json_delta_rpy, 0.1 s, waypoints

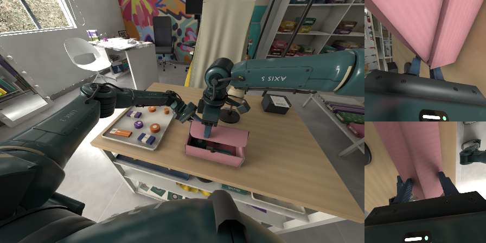R 446 18 157, 10 1 -100, -100 1 -10, 62. L 569 54 47, -8 -82 -57, 4 57 -82, 20. Base. Head 16 42. Camera 109 23 481, 71 20 -67, 27 -96 0

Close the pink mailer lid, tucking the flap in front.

{"right": {"position": {"x": 14.3, "y": 0.1, "z": -35.0}, "rotation": {"roll": -0.3, "pitch": 0.9, "yaw": 0.0}}, "left": {"position": {"x": -0.5, "y": -0.3, "z": -0.5}, "rotation": {"roll": -0.2, "pitch": 0.0, "yaw": -0.2}}, "base": {"forward": 0.2, "left": -1.1, "turn_left": 0.0}, "head": {"pan": -0.1, "tilt": 0.0}}
